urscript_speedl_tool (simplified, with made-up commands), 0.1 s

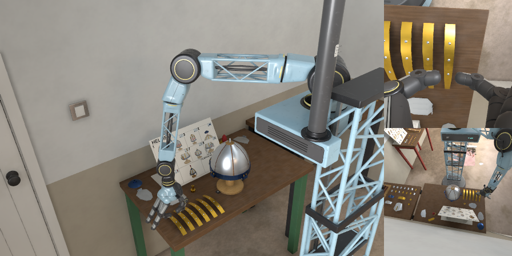R -154 1139 1204, 4 100 -6, -82 0 -57, 23, tips 0 -25 158, 30 125 157, 0 22 160, -30 122 159. Base. Camera 1200, -3 49 87, 100 6 0

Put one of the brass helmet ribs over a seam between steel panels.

speedl(in_tool([-0.004, 0.006, 0.010, 0.00, 0.00, 0.00]), a=5)
rq_move(215)
set_thumb([0.000, 0.000, 0.000])
set_index([0.000, 0.000, 0.000])
set_middle([0.000, 0.000, 0.000])
set_ring([0.000, 0.000, 0.000])
set_base([0.000, 0.000, 0.00])
